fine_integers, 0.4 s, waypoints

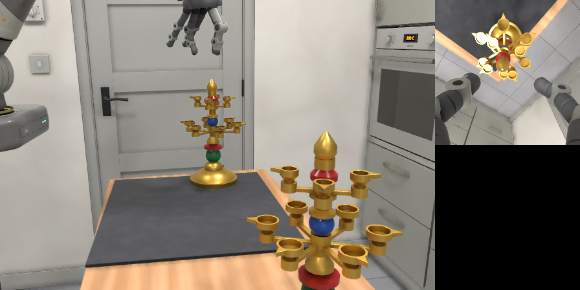R 635 140 421, 0 0 -100, -66 75 0, 70, tips 0 -47 176, 30 124 157, 0 45 178, -30 123 158. Base. Camera 616 -1077 438, 4 97 -25, 100 -5 -2
63546,13983,42137,-11057,29364,10,6959,0,-4744,17592,3034,12449,15690,0,4546,17813,-3034,12331,15831,0,0,0

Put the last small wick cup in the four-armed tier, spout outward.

done
